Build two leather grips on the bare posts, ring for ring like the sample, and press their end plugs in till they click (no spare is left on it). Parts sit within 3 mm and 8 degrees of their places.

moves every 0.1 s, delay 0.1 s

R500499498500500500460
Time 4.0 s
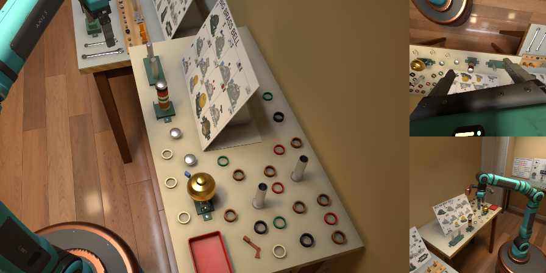C554 R429655447500600500444500583110

R506501493500501500460
R516505486500501500460
R530511475500503500472
R543516465500504500500
R551520458500505500500
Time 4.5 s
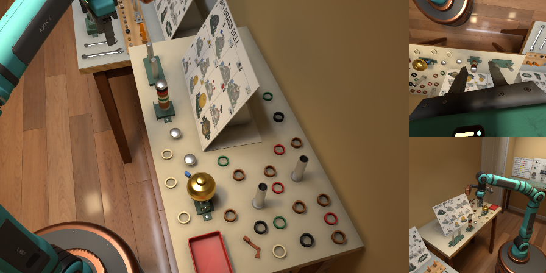C554 R435657442500600500445500584048

R556522455500505500500
R557522453500506499500
R558522453500506499500
R558523453500506499500
R558523453500507499500
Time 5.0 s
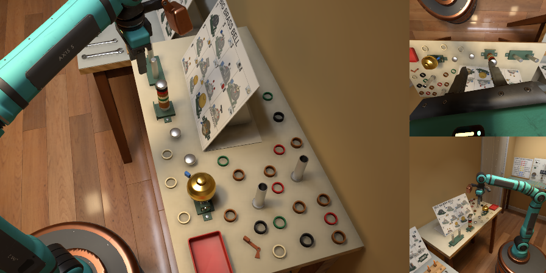C554 R456666425499600500452499588048

R559523453500507499500
R559523453500507499500
R559523453499507499500
R558523454499507499500
R558523454499507499500
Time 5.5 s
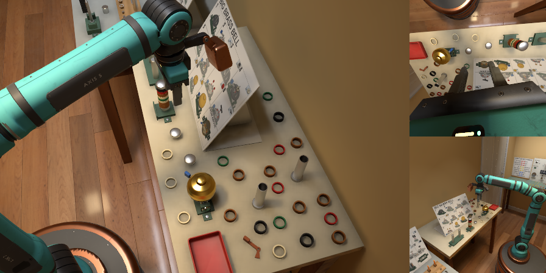C554 R479676407499600501460499592048

R558523454499507499500
R559522453500507499500
R559523453500507499500
R559523453500507499500
R558523453499507499500
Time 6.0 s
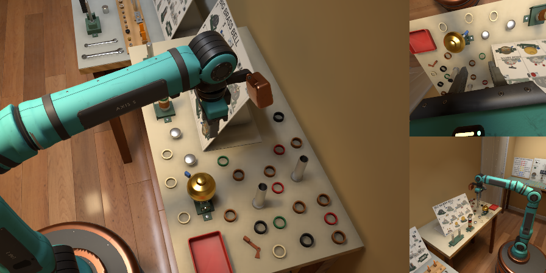C554 R502685388499600501469499595048

R558523454499507499500
R558523454499506499500
R557526455499506499500
R554531457499505499500
R544534465499505499500
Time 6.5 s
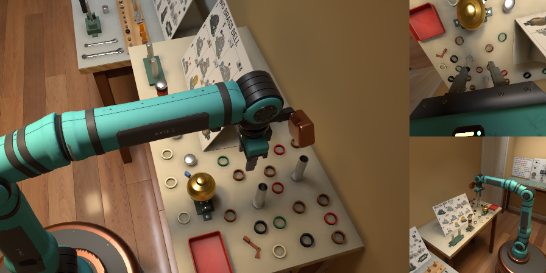C554 R525695370499600501478499598048

R531534476
R517526487
R507515494500501499500
hold
hold
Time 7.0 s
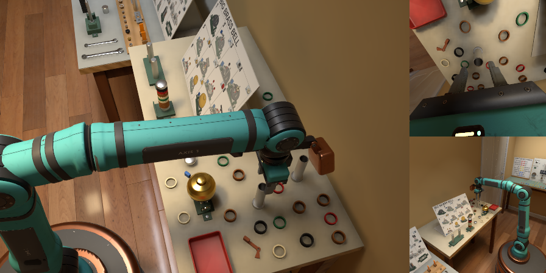C554 R535706362500600500482499598048

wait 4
R498498501
hold
hold
R498498501
hold
R498498500
hold
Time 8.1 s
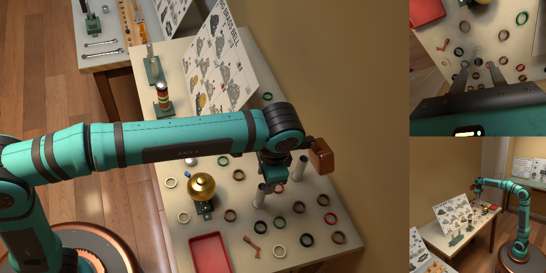C554 R535706362500600501482499598048

R498505500
R498515501
R498525501
R499532501
R499533500
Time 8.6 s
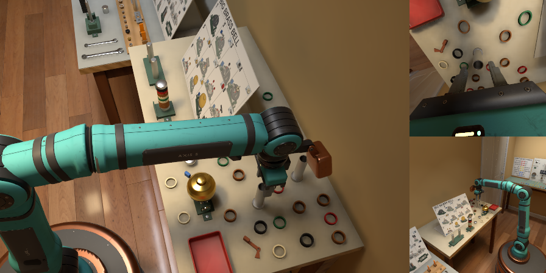C554 R535711362500600501482499598048

R499531500
R498523500
hold
hold
R499500500500500500460
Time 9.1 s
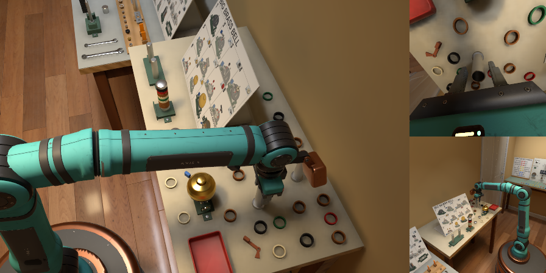C554 R535721362500600501482499598048

R499499500500500500460
R499499500500500500464
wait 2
R496491503
R492480507
R483466516
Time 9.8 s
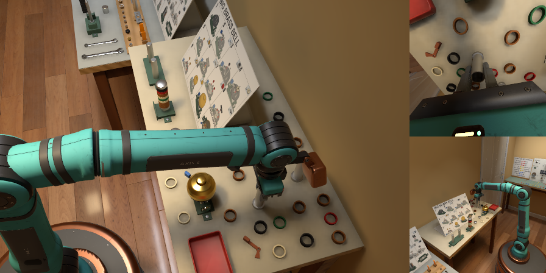C554 R535721362500600501482499598026

R472457525
R462453535
R455454541
R452456543
R451457544
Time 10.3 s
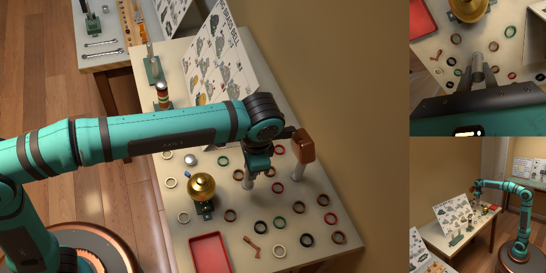C554 R525707372500600500482500598026

R451458545
R450458545
R451459546
R452461548
R454467553
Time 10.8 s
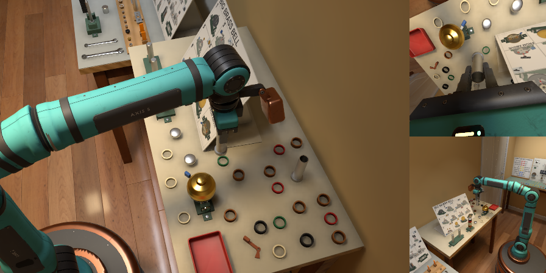C554 R506690390501600500482500598026

R456473558
R459481563
R463488567
R466493570
R468496571
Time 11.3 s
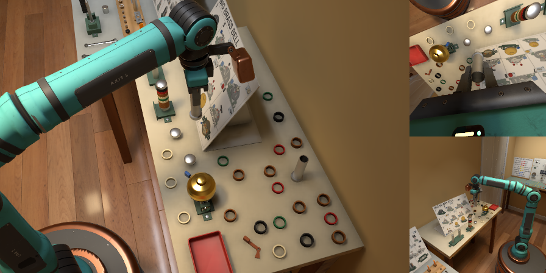C554 R490680413501600500482500598026

R469498572
R469499572
R469500572
R469500572
R469500571
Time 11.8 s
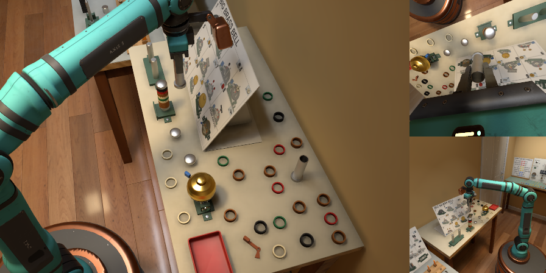C554 R478679441501600500482500598026

R470500572
R470499572
R470499572
R469501571
R468504570
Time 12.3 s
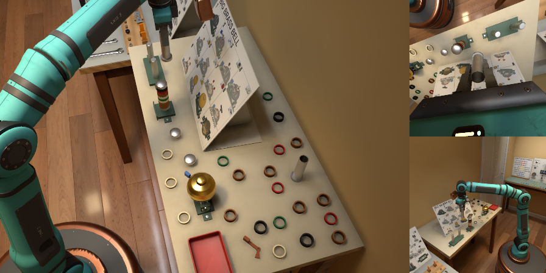C554 R467679470501600500482500598026

R468510566
R469517560
R474522546
R482523530
R490518515
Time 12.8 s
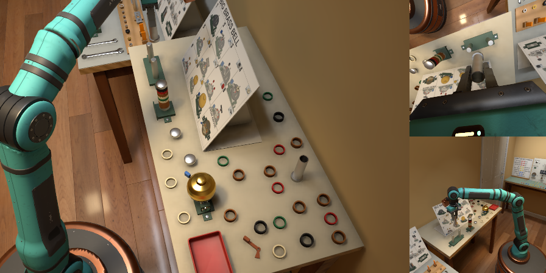C554 R456683494501600500482500598026

R496512505
hold
hold
R499499499500500500500
hold
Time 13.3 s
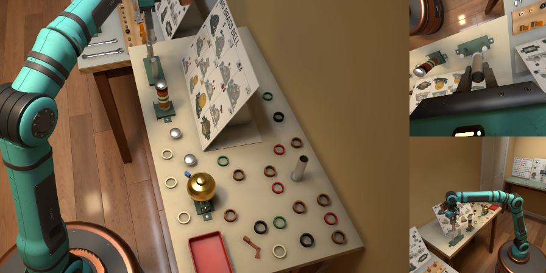C554 R453689500500600500482500598026

hold
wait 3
R501498497
hold
R501498496
hold
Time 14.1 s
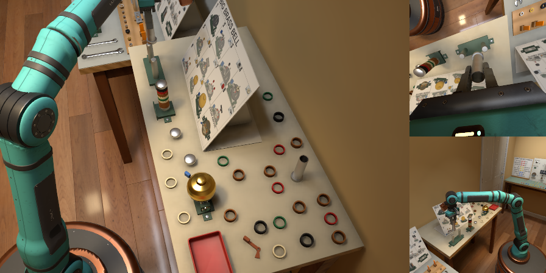C554 R453689500500600500482500598026

hold
hold
hold
R494503507
R489507515
R487513519
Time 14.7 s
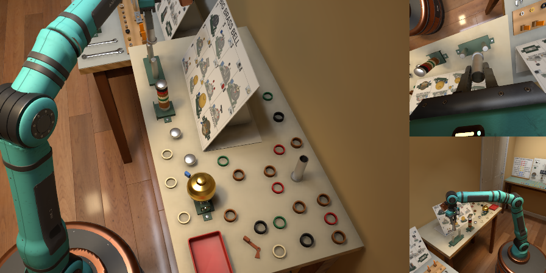C554 R453690500500600500482500598026

R489515516
R493516508
R496516503
R498516500
R499518499
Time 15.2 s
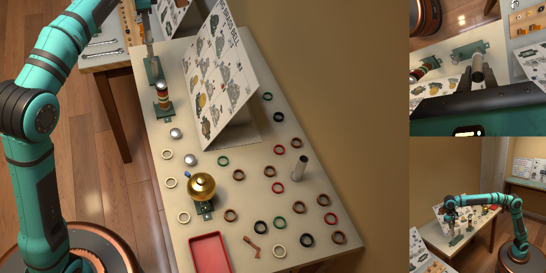C554 R449696505500600500482500598026

R500526499
R500535498
R500542498
R500543498
R500537498
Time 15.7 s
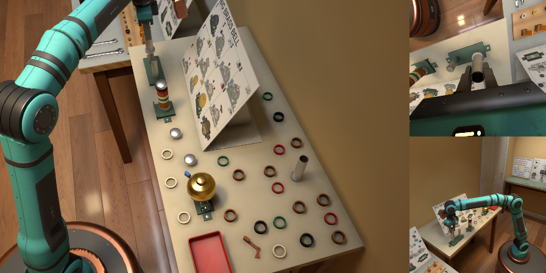C554 R449707506500600500482500598026

R500528498500500500525
R500516498
hold
hold
hold
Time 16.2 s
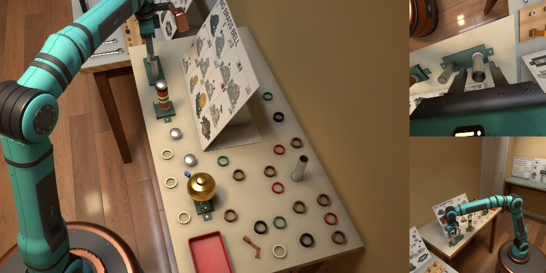C554 R449718506500600500482500598051

hold
R499485499
R500471497500501500497
R503457489500503500500
R508451477500505500500
R514454460500508500500
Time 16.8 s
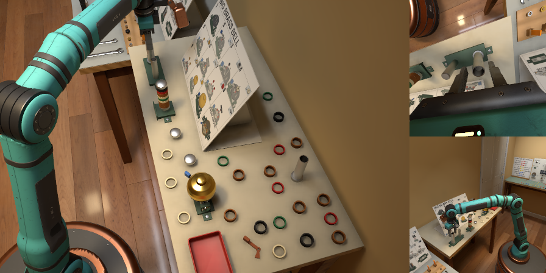C554 R449712505500600500483500599048

R519460446500511500500
R522467437500512500500
R523471433500513500500
R524473432500514500500
R524474431500515500500
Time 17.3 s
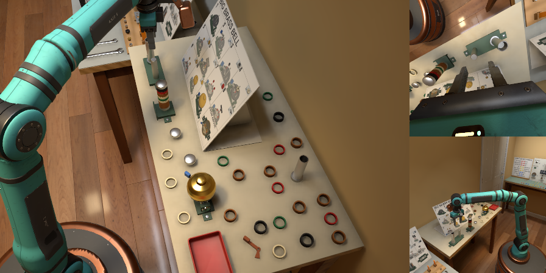C554 R456697486500600501497499600048

R525475431499515500500
R526476431499515499500
R530478432499516499500
R533481433499517499500
R538485435500517500500
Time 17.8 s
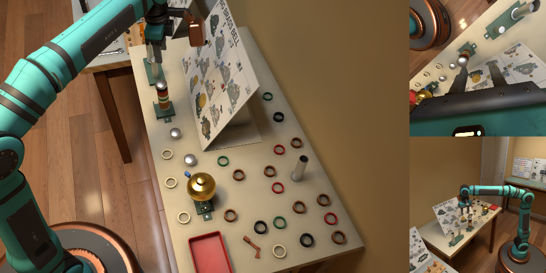C554 R466688459500600501517499598048

R543489438500517500500
R548494440500517500500
R551497442499517500500
R552498443499517499500
R553499444499518499500
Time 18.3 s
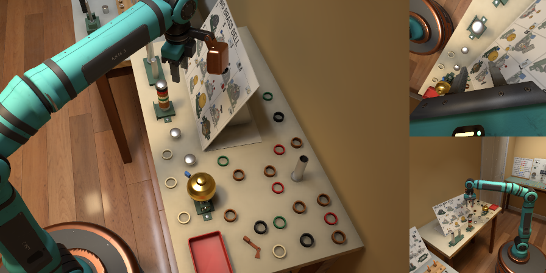C554 R482684435499600501540499592048

R553499445499518499500
R554500445499518500500
R554500445499517500500
R554500444499517500500
R554500445499517499500
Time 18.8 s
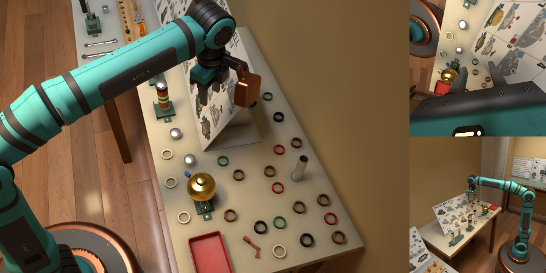C554 R503684413499600501561500579048

R555502447499517499500
R558506452499516499500
R562511458499516499500
R565518466499515500500
R567523474499515500500
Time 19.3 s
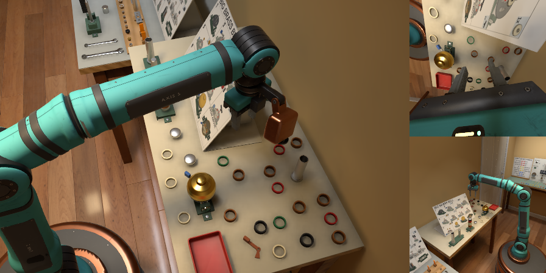C554 R525685393500600501577500564048

R567529482500515500500
R567531488500514499500
R566534492500513499500
R562534493499512499500
R551532495499510499500
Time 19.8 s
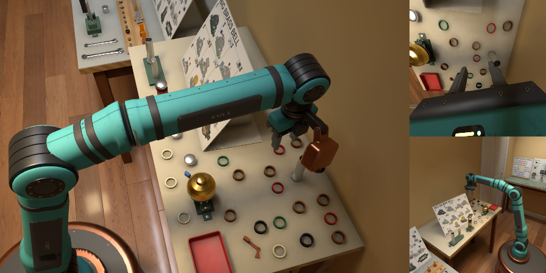C554 R551696385500600501588500547048

R536526496500508499500
R520517498
hold
hold
hold
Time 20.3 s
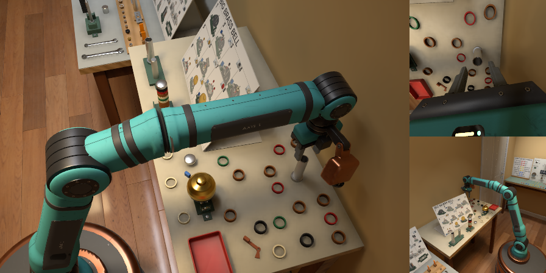C554 R565706383500600501592500538048

hold
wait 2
R498498502
hold
hold
R498499501
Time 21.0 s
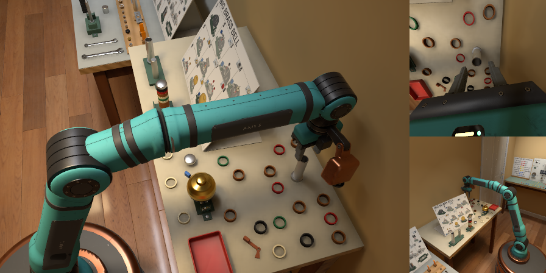C554 R566706383500600501593500538048

R498499501
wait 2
R498508501
R498519501
R498529501
R499533500
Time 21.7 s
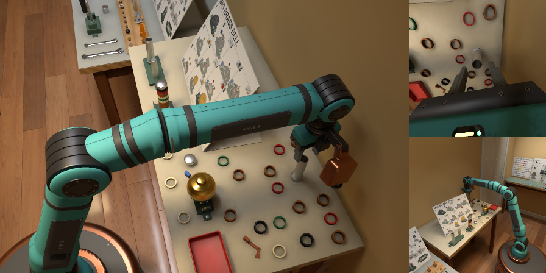C554 R566709384500600501593499538048

R499532500
R499528500
R498519500
hold
hold
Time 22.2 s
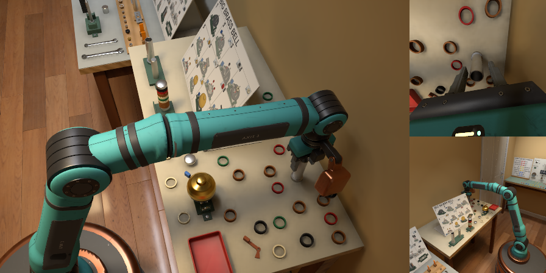C554 R566721384500600501593500538048

R499500500500500500460
R499499500500500500460
R499499501500500500465
hold
R498497501
R495487500500498500500
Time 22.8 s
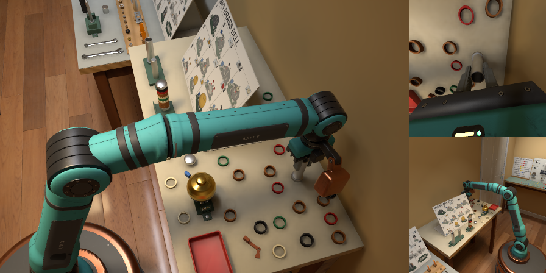C554 R566722384500600501593500538026

R490474500500496500500
R478459500500492500500
R467449501500490500500
R458444502500488500500
R453443502500487500500
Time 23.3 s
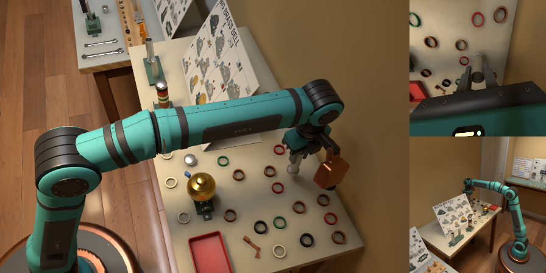C554 R559710384500600501589500545026

R450444502500486500500
R449445502500485500500
R448446503500484500500
R447447507500484500500
R446453515500484500500
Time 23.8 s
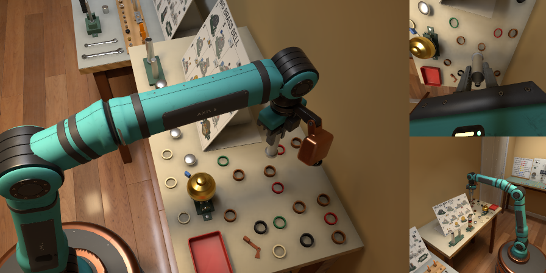C554 R540689385500600500578499562026

R445459524500483500500
R446469536500483500500
R449479545500483501500
R452488553500482501500
R455494558500482501500
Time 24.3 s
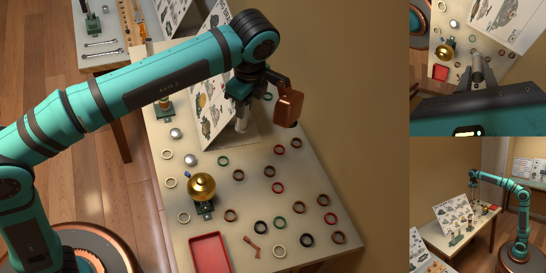C554 R520675397500600500562500579026

R456497560501482500500
R457498561501482500500
R457499561501482500500
R458499561501482500500
R458499561501482500500
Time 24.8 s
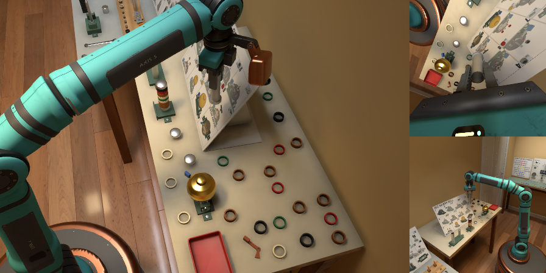C554 R503674421500600500540500591026

R458499561501483501500
R458499561500483501500
R458499561500483501500
R458500561501483500500
R458500561501484500500
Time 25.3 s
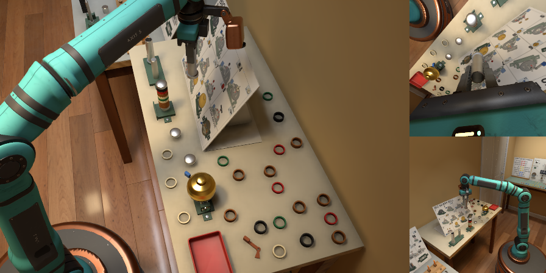C554 R487674445500600499517501598026

R457502560501484500500
R457504560501485501500
R457511557501486501500
R457519553501486501500
R461530544500487500500
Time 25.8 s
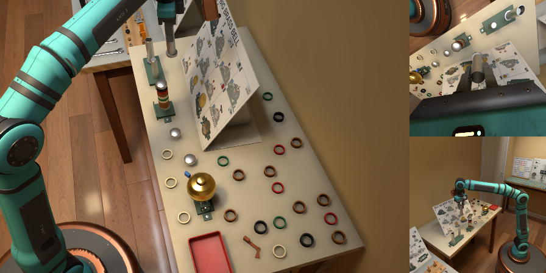C554 R471676469500600500496500600026

R467536534500489500500
R477535522500492500500
R487527512501495500500
R494517504501497500500
R497509500
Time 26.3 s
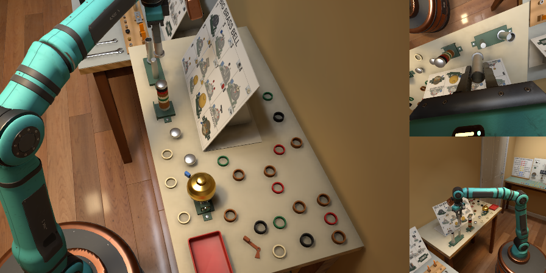C554 R460689481500600500483500599026

hold
hold
R500499499
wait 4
R501499497
hold
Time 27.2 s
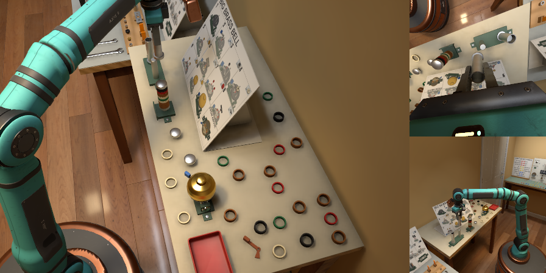C554 R460690481500600500482500598026

hold
hold
R500498498
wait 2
R491502505
R484506511
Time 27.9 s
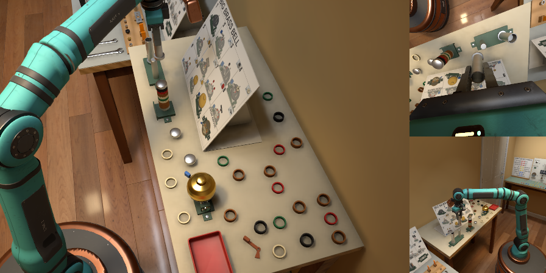C554 R460690481500600500483500598026

R481511514
R484514512
R489516506
R494516502
R498515500
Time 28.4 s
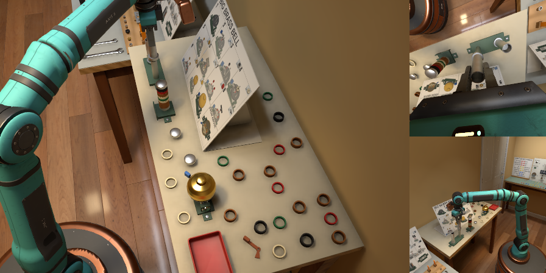C554 R454696485500600500482500598026

R499517499
R500525499
R500535499
R500542499
R500544499
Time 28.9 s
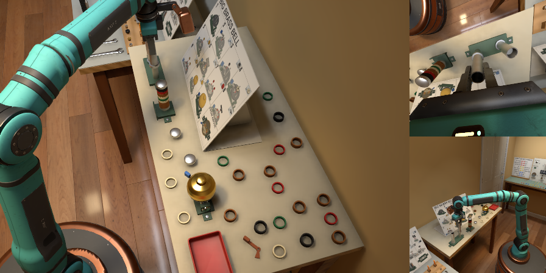C554 R454706486500600500482500598026

R500537498
R499528498500500500524
R499515498
hold
hold
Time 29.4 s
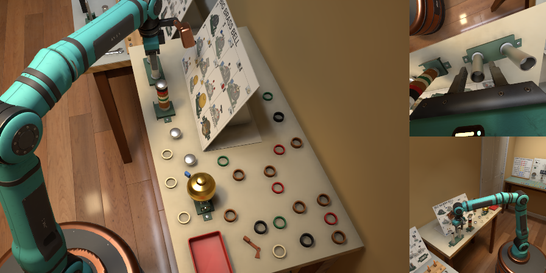C554 R454719486500600500482500598050

hold
hold
R500486499
R501472498
R503456494
R508449486
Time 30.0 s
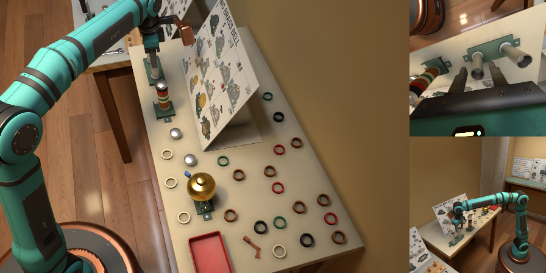C554 R454715486500600500482500598050

R517454471
R525464456
R529477443
R530486435
R528492431
